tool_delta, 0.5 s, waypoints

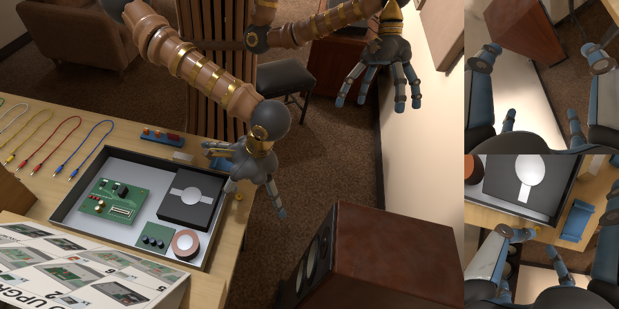R 30 653 430, -16 98 15, 66 0 75, 34, tips 0 -30 178, 147 0 157, 0 24 178, -142 0 161. L 423 524 616, -1 82 -58, -100 0 2, 195, tips 0 110 179, 110 0 179, 0 -110 179, -110 0 179. Base. Camera 753, 0 78 63, 100 0 0

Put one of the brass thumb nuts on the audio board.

R489499551501499500499t500503501i499500500m500503501r496500497 L500500500 B500500500
